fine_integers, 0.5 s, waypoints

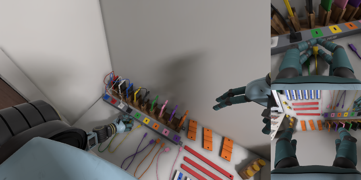R 453 -110 427, 0 0 -100, 0 100 0, 112, tips 19 -66 131, 19 66 131, -19 66 131, -19 -66 131. L 394 273 27, 86 -24 -46, -27 -96 0, 0, tips 19 8 128, 19 -6 127, -19 -15 131, -19 13 130. Base. Camera 115 44 772, 52 36 -78, 57 -82 0
45298,-10994,42686,-4,-31405,22,11170,1857,-6586,13115,1857,6571,13121,-1857,6571,13121,-1857,-6570,13121,39398,27290,2745,25404,-3502,15534,0,1857,847,12799,1857,-565,12683,-1857,-1501,13067,-1857,1299,13032,0,0,0

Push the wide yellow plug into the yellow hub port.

45294,-10990,42687,-2,-31415,18,11170,1857,-6583,13116,1857,6567,13123,-1857,6567,13123,-1857,-6567,13123,39386,27284,2706,25392,-3472,15531,3005,1857,2832,13102,1857,-1867,13062,-1857,-302,12568,-1857,75,12502,3,-3,0
